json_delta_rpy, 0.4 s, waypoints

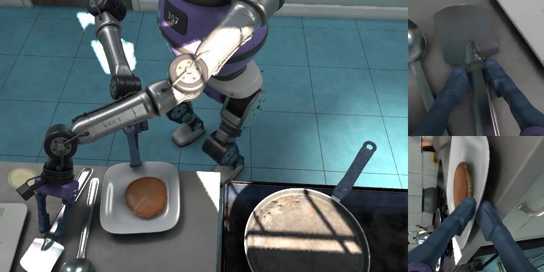R 559 320 22, 48 81 -35, -18 -30 -94, 3. L 805 332 21, 58 38 -72, 54 -84 0, 22. Camera 733 786 829, -37 -42 -83, -75 66 0

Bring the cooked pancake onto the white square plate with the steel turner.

{"right": {"position": {"x": 0.4, "y": 0.5, "z": 4.4}, "rotation": {"roll": -0.3, "pitch": -0.2, "yaw": 0.0}, "grip": 0.18}, "left": {"position": {"x": 0.7, "y": 0.7, "z": 0.1}, "rotation": {"roll": 0.1, "pitch": -0.1, "yaw": 0.0}, "grip": 0.48}}
